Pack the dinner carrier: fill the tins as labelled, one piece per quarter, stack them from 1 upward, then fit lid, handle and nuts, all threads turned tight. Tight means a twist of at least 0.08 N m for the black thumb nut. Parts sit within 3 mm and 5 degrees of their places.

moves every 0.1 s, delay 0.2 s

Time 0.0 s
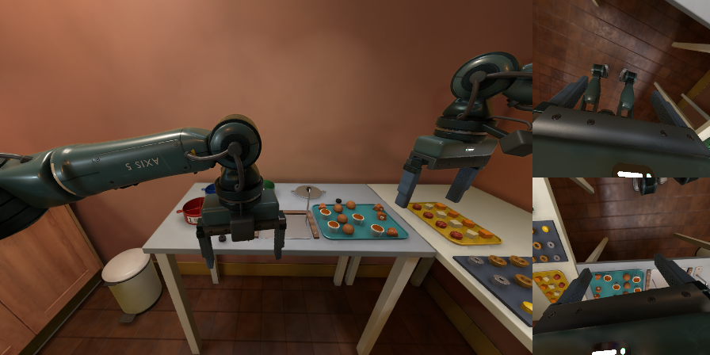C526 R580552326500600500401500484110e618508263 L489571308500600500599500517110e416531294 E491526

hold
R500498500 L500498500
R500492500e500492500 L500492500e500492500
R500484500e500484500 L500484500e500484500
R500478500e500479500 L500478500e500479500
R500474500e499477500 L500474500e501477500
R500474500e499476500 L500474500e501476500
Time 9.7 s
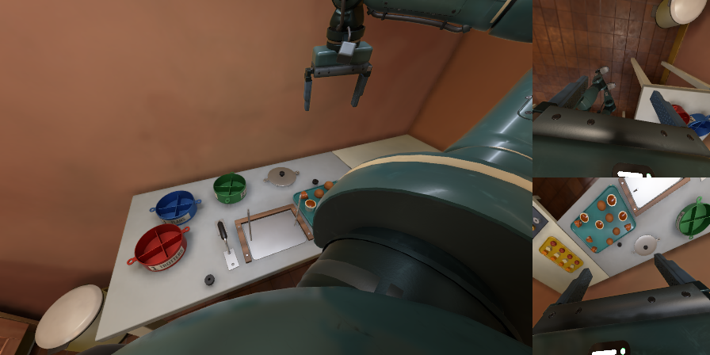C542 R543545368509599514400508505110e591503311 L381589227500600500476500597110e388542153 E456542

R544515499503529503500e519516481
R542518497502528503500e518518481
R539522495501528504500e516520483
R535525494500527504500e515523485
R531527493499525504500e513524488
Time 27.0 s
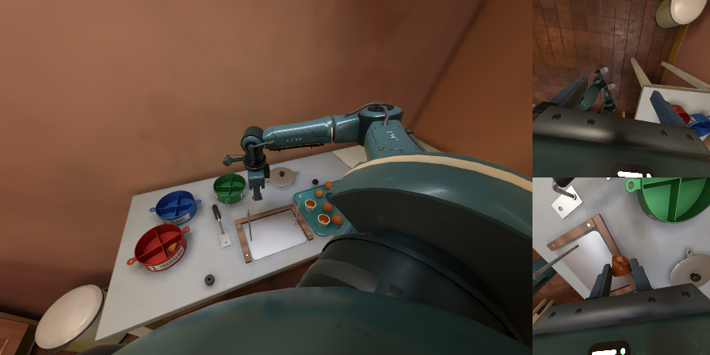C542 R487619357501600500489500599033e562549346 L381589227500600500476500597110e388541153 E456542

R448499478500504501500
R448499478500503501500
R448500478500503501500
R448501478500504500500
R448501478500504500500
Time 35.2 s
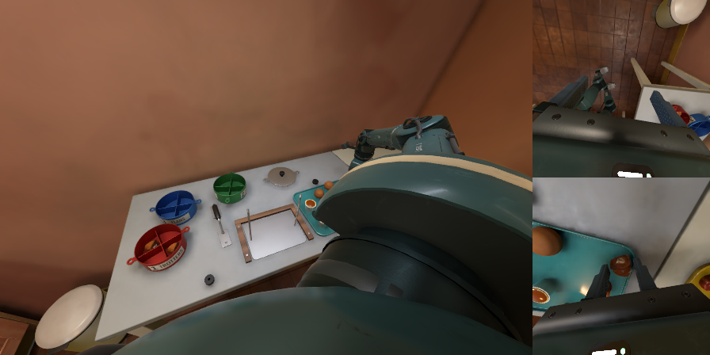C542 R596641400500600500565500576042e583551334 L381589227500600500476500597110e388542153 E456542

R500500500500500500497
R500500500500500500496
hold
R500500500500500500497
hold
R500500500500500500497
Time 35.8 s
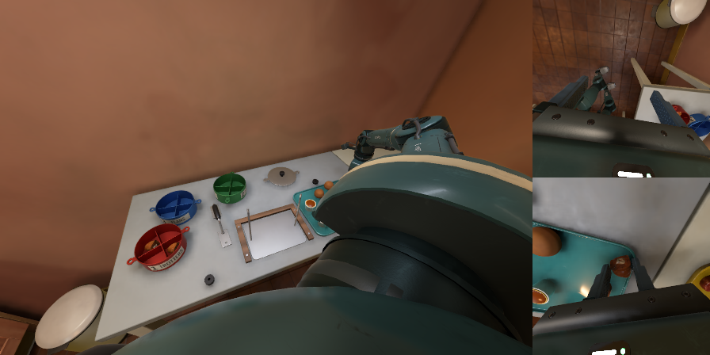C542 R596641400500600500565499576038e583551334 L381589227500600500476500597110e388542153 E456542

hold
hold
hold
hold
R500485500
R497471499
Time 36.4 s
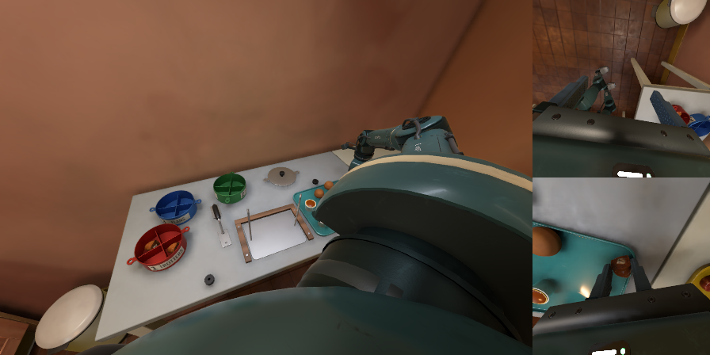C542 R596641400501600500565499576033e583551334 L381589227500600500476500597110e388542153 E456542

R485469494500503501500
R470475489500506501500
R458483485500507500500
R451490482500508500500
R447494480500508501500
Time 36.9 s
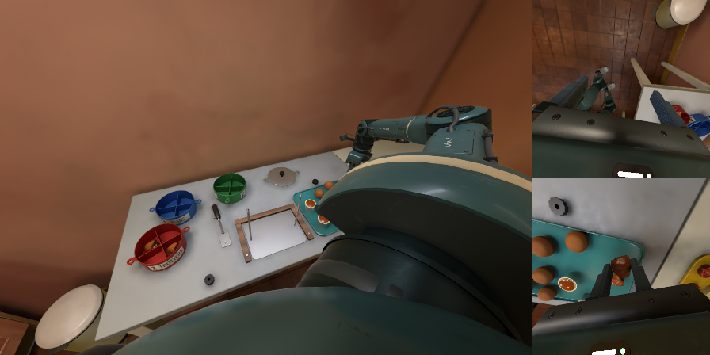C542 R588628397500600500569499572033e590544329 L381589227500600500476500597110e388542153 E456542

R447494479500508501500
R447493479499508501500
R447493479499508501500
R447494480500508501500
R448494480500508500500
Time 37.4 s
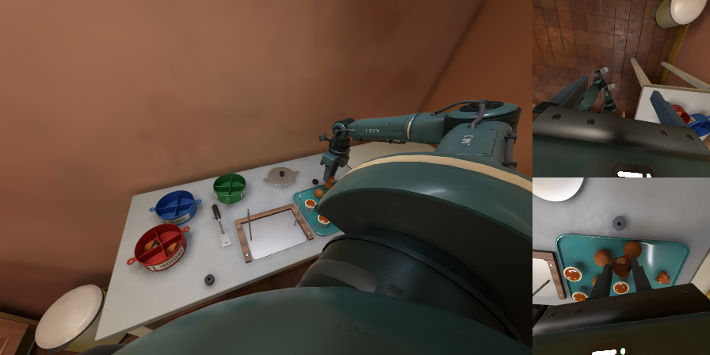C542 R560624386500600501579499562033e594540325 L381589227500600500476500597110e388542153 E456542

R449493480499508500500
R448493480499508501500
R447494480499508501500
R448495480500508500500
R448496480500508500500
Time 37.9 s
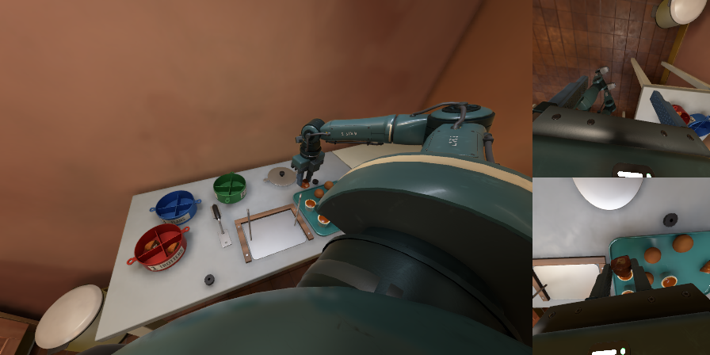C542 R532621375500600501587500550033e589543329 L381589227500600500476500597110e388542153 E456542

R448497480499508500500e473510520
R449498481499508501500e469508520
R449498481500508501500
R449499480500508500500
R448498480500508500500
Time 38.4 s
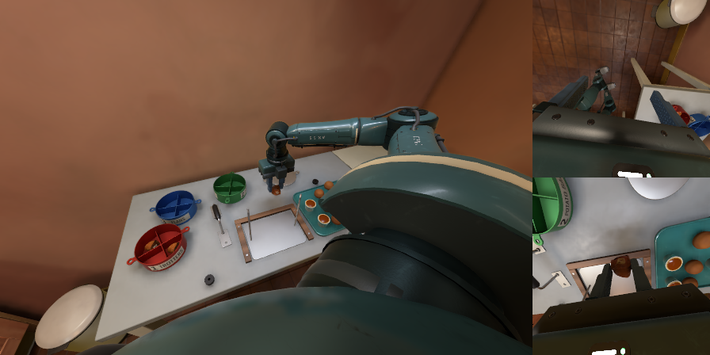C542 R504619365500600500593500536033e576549339 L381589227500600500476500597110e388541153 E456542

R448498480500508500500
R448499480500508501500
R448499480500508501500
R449499480499508500500
R448499481500508500500
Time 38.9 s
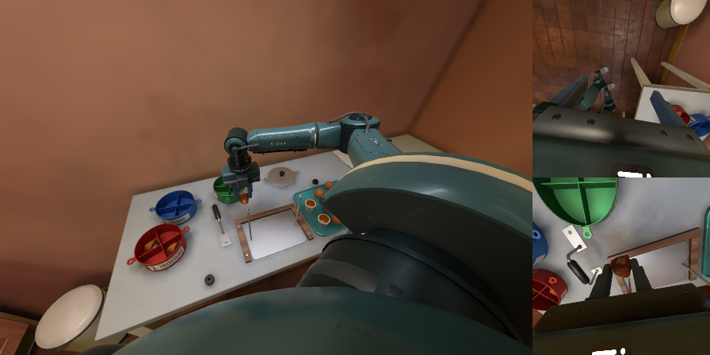C542 R476618354500600500598500522033e553555348 L381589227500600500476500597110e388542153 E456542

R447500481500507500500
R448500481500507500500e448503496
R448501480500508501500e447503492
R449504480500508501500e449503488
R449507480500508501500
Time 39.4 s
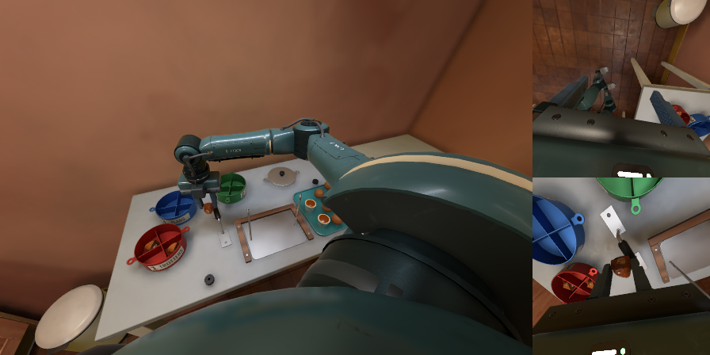C542 R448618343501600500600499508033e526559348 L381589227500600500476500597110e388542153 E456542

R449510481500507501500
R451513482500507500500
R460512485501506500500
R472508490501504501500
R486504495500502501500
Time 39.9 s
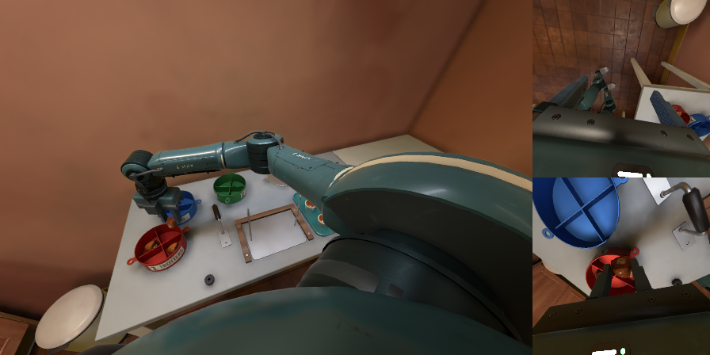C542 R422624332501600499600499494033e498562338 L381589227500600500476500597110e388542153 E456542

R496502499
hold
hold
R500507500
R500516500500501499500
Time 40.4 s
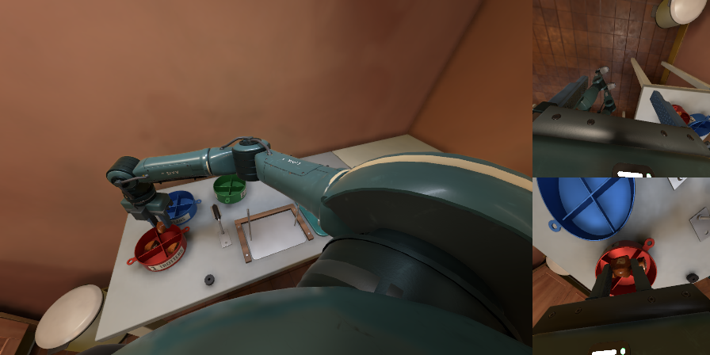C542 R416625330500600500600500491033e491563333 L381589227500600500476500597110e388542153 E456542

R500522500
R500523500
R500521500
R500518500
R500513500
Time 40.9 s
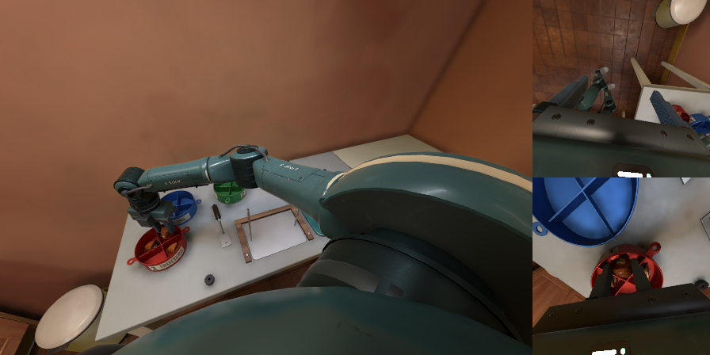C542 R416635331501600500599499490033e490566331 L381589227500600500476500597110e388542153 E456542

R500510500501500500503
R500506500
hold
hold
hold
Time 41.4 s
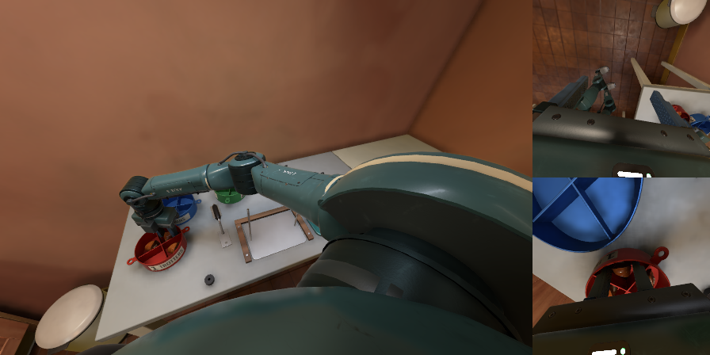C542 R416640330501600500599499490036e489569329 L381589227500600500476500597110e388542153 E456542

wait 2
R500493500
R500484500
R500475500
R503470500499500500506
R515470504499499500500
R529474508500498500500
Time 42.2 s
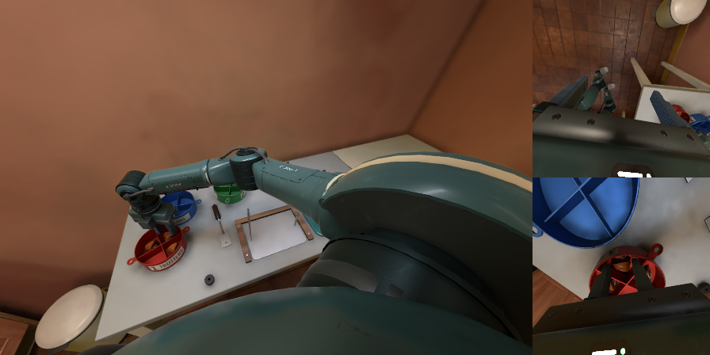C542 R416634331501600501599499490036e490567330 L381589227500600500476500597110e388542153 E456542

R542482512500498500500
R550489513499498500500
R553493514499498499500
R554494514
R553495514500498500500
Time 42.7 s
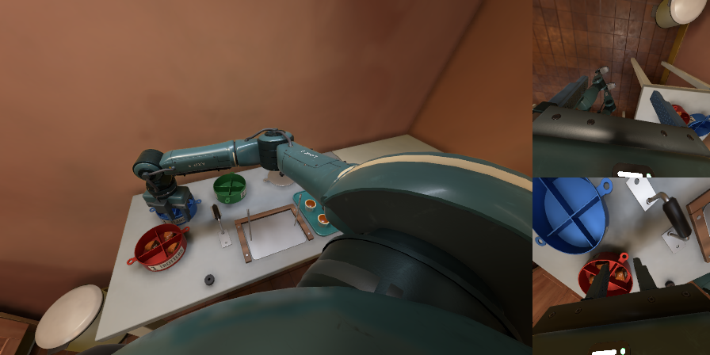C542 R433622335500600500600500493042e507562342 L381589227500600500476500597110e388542153 E456542

R554496515500498500500
R553497515499498499500
R554499515499498499500
R554500515
R553500515500498500500
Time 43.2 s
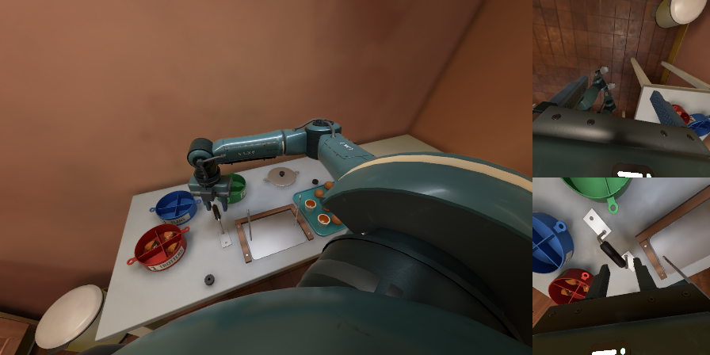C542 R461619343500600500600500496042e536559349 L381589227500600500476500597110e388542153 E456542

R553500515500498500500
R553500514500498499500
R553500515500498499500
R553500515500498500500
R553500515500498500500
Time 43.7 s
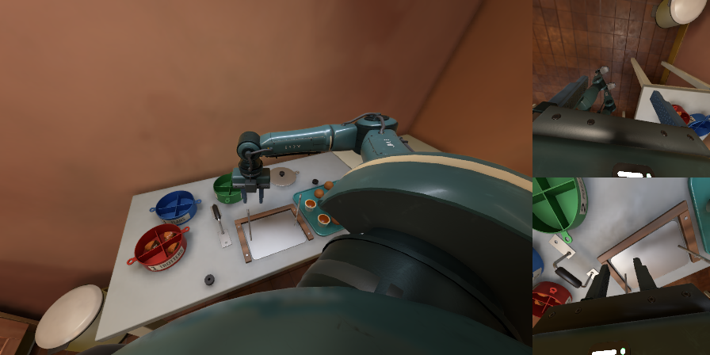C542 R490619352500600500600500500042e564554344 L381589227500600500476500597110e388542153 E456542

R553500515500498500500
R553500515500498500500
R553500515
R554501515500498499500
R554502516500498499500e523486476
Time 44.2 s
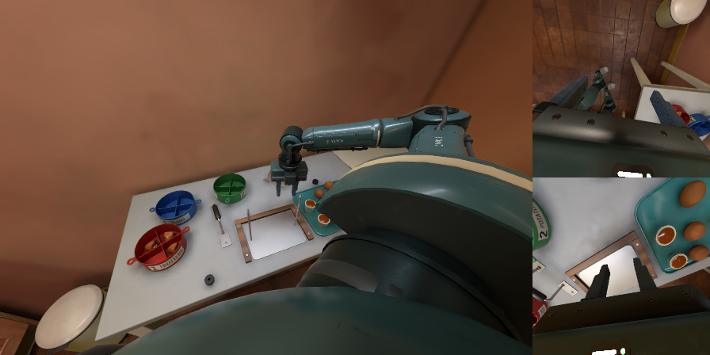C542 R519619360500600500600500504042e586545332 L381589227500600500476500597110e388542153 E456542

R553504515500498500500e519489477
R552505515500498500500e516490479
R554508515e512491483
R552510515500498500500e508494488
R552511515501498500500e507496489
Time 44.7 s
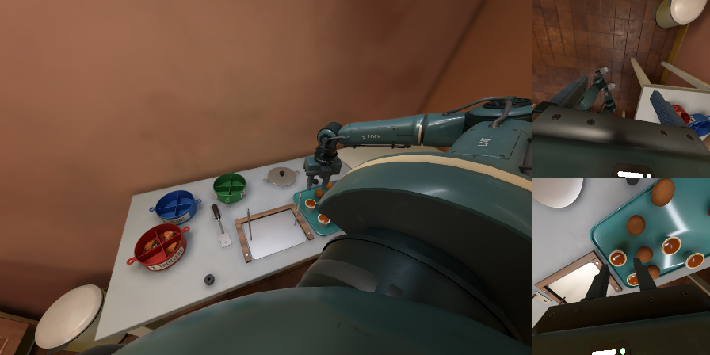C542 R548620368500600500600500507042e598537319 L381589227500600500476500597110e388542153 E456542

R552511515501498499500
R553511515500498499500
R553511515500498500500
R552512515500498500500
R549513514500498499500
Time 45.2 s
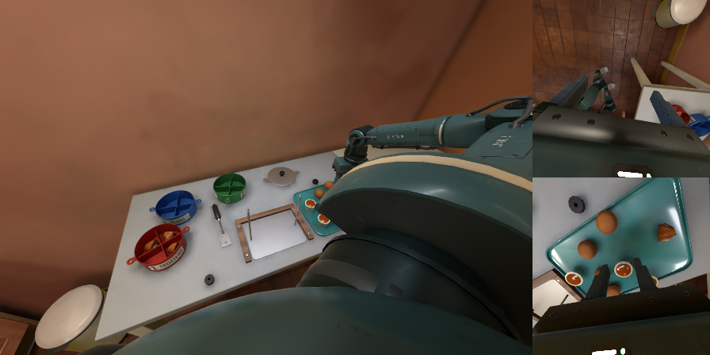C542 R576626376500600500599500510042e601535315 L381589227500600500476500597110e388542153 E456542

R536517510501498499500
R520519506
R508513502500499500500
hold
R500500500
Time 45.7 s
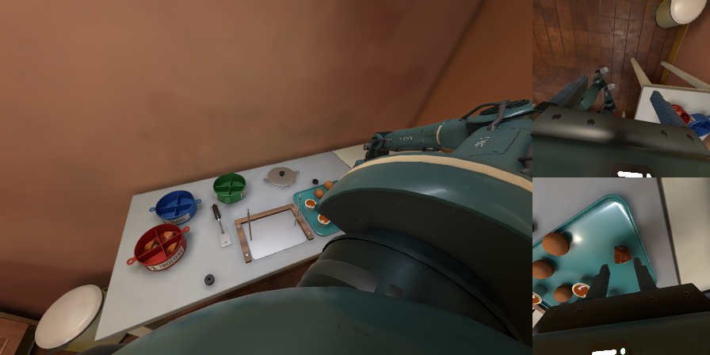C542 R597634382500600500599500513042e599538319 L381589227500600500476500597110e388542153 E456542

hold
R500501500
R500506500500499499500
R500512501500498499500
R500513501
R500511500
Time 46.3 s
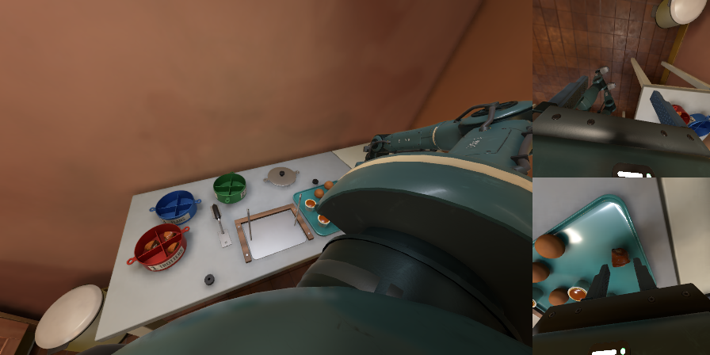C542 R598636382500600500599500514042e598539320 L381589227500600500476500597110e388542153 E456542

R501506499
R500502500
hold
R500500500500500500497
R500500500
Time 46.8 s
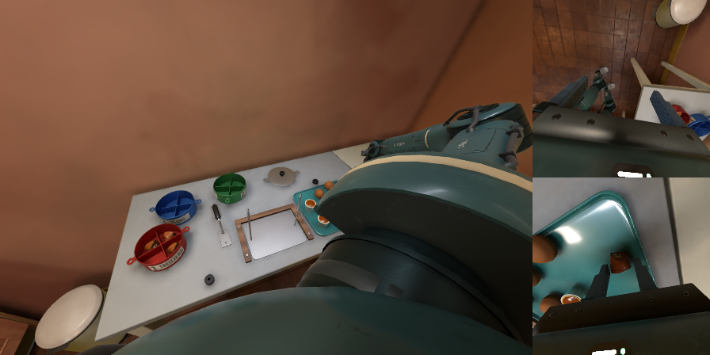C542 R598641382501600500599499515042e596541322 L381589227500600500476500597110e388542153 E456542

hold
R500500500500500500497
hold
R500500500500500500497
hold
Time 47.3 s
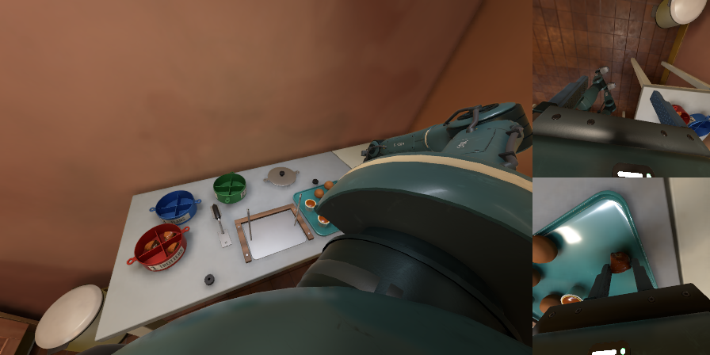C542 R598641382501600500599499516036e596541322 L381589227500600500476500597110e388542153 E456542

hold
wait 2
R499486500
R497471500
R487464495e514491481
R474465490500501500500
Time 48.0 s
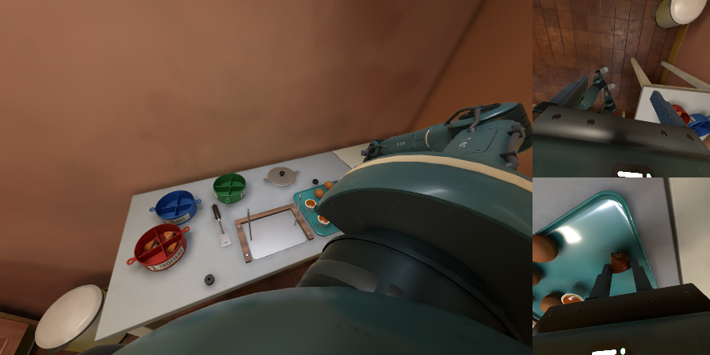C542 R598639382501600500599499516034e597540321 L381589227500600500476500597110e388542153 E456542

R462470486500502501500
R455473482
R452475481499502500500
R451476481500502500500
R451476481500502501500e502498496
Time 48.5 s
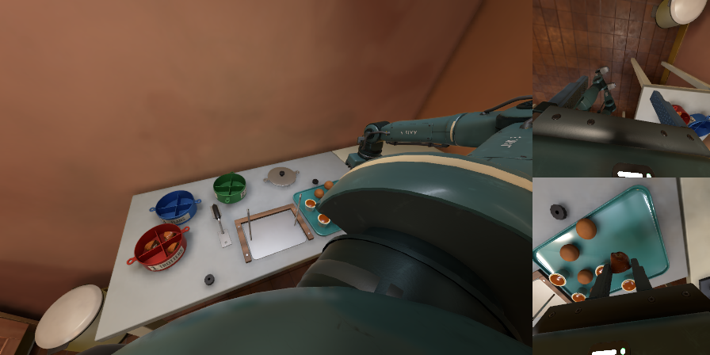C542 R583621376500600500599500514034e603534312 L381589227500600500476500597110e388542153 E456542

R452476481499502501500e501502499
R451475481499502501500
R452476481499502500500
R452476481500502500500
R452477481500502500500
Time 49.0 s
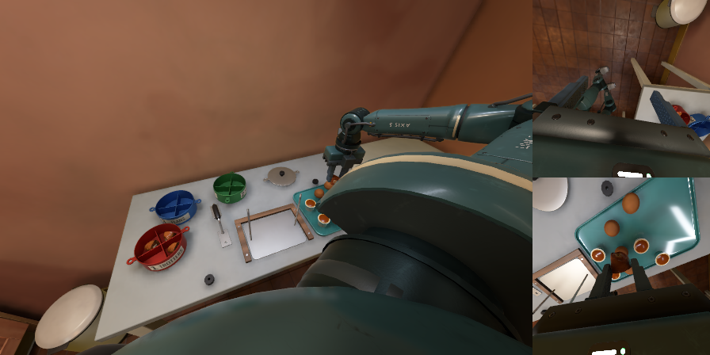C542 R557608366500600500599500510034e603532311 L381589227500600500476500597110e388542153 E456542

R451479480499502501500
R449483480499502501500
R449490480499502500500
R448495480500502500500
R448499479500502500500
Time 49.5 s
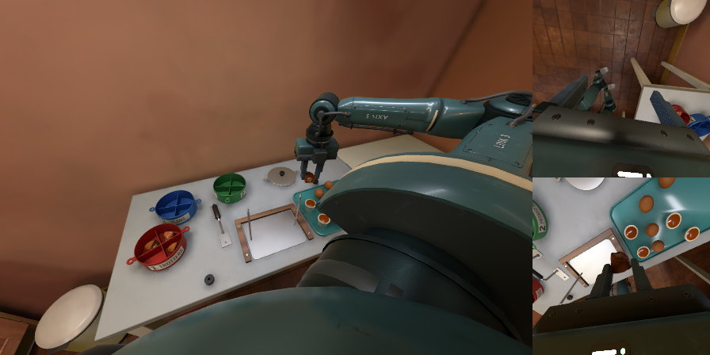C542 R528596354501600500600499506034e594539324 L381589227500600500476500597110e388542153 E456542

R447500479500502501500e459518535
R447500479500502501500
R447500479499502500500
R448500479499502500500
R447500479500502501500
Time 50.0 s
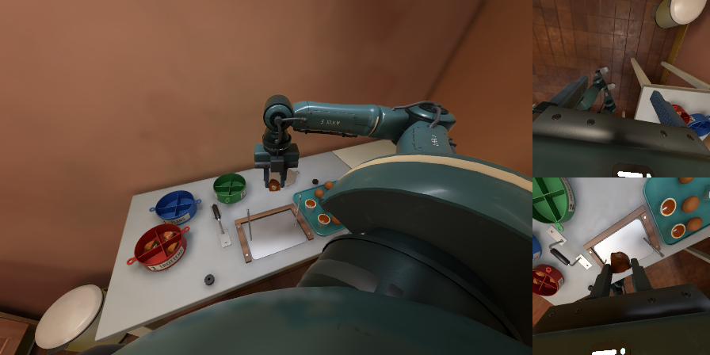C542 R502595344500600501600499503034e576547339 L381589227500600500476500597110e388542153 E456542

R447502479500502501500
R448506480500502500500
R448512480500502500500
R450517480500502500500
R451521480500502501500
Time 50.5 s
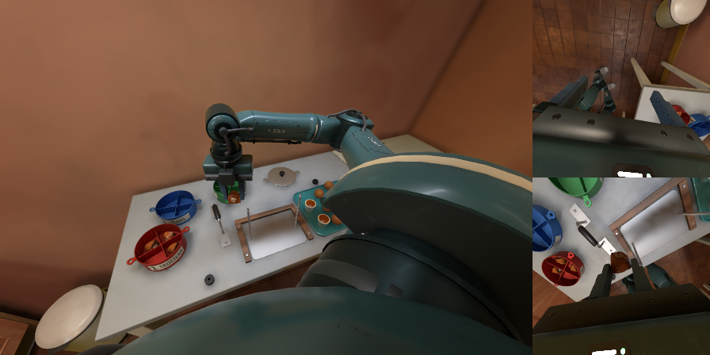C542 R474596333501600500600499499034e545555349 L381589227500600500476500597110e388542153 E456542

R452524481500502501500e452511492
R453525481500502501500e454510489
R452525481500502501500
R452525482
R452526482500502500500
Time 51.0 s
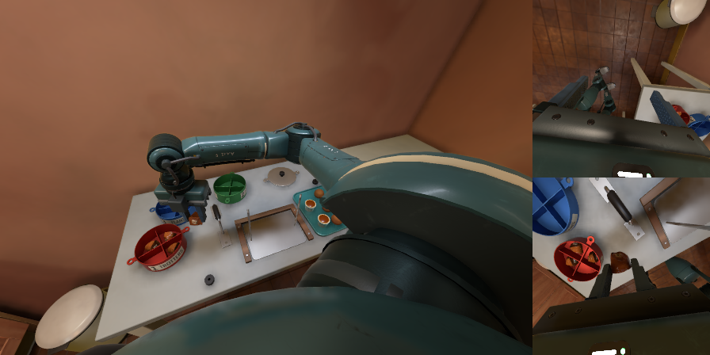C542 R447608322501600500600499495034e518562346 L381589227500600500476500597110e388542153 E456542

R453526482
R454524482500502501500
R461520486
R472515490
R486508496
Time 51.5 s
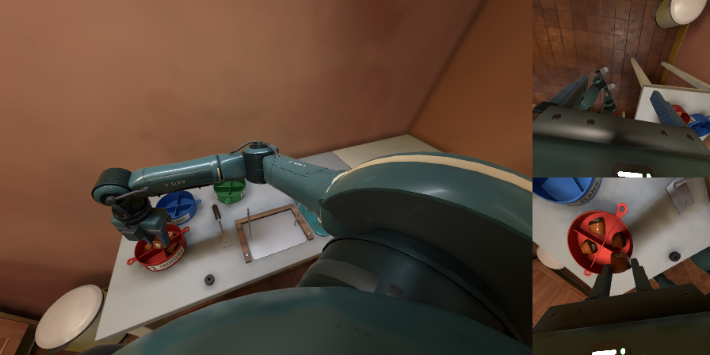C542 R422621312502600500600498491034e493567333 L381589227500600500476500597110e388542153 E456542

R495503499
hold
hold
R501508501
R501516501
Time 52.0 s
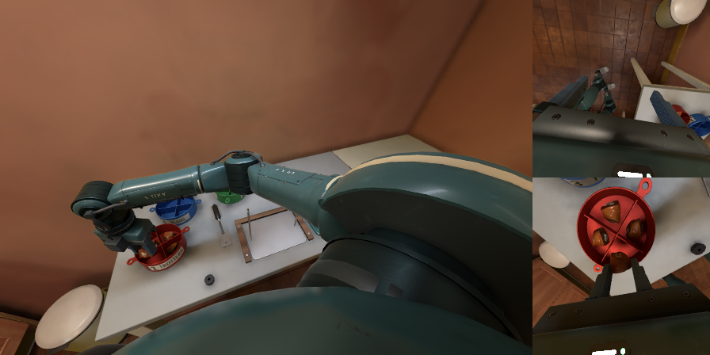C542 R414625309501600500600499491034e487568327 L381589227500600500476500597110e388542153 E456542

R501522500
R500523500
R500521500
R500517500
R500514500
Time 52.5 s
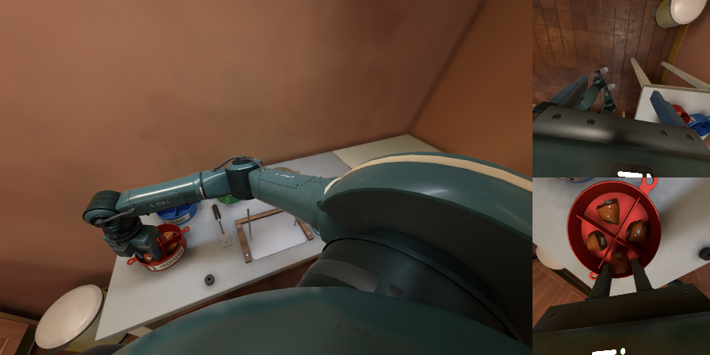C542 R415634309501600500600499491034e487572326 L381589227500600500476500597110e388542153 E456542

R500510500500501500503
R499505500
hold
R500500500
hold
